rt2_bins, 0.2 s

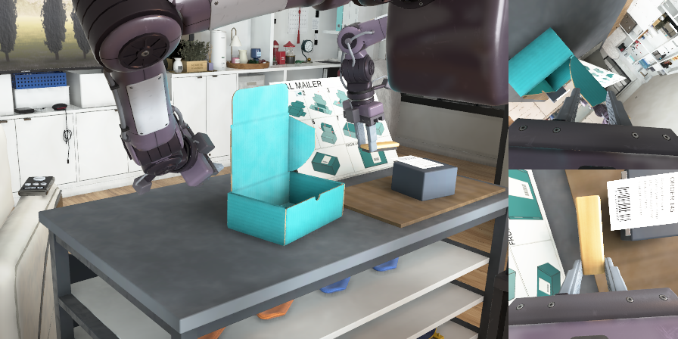R 557 -396 118, -5 -24 -97, -98 18 0, 33. L 494 160 179, 47 -84 -29, 69 15 71, 40. Base. Camera -392 796 462, 74 -62 -27, -64 -77 2

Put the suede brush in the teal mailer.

0 121 136 128 128 128 142 192 128 128 128 128 128 128 162 128 128 128
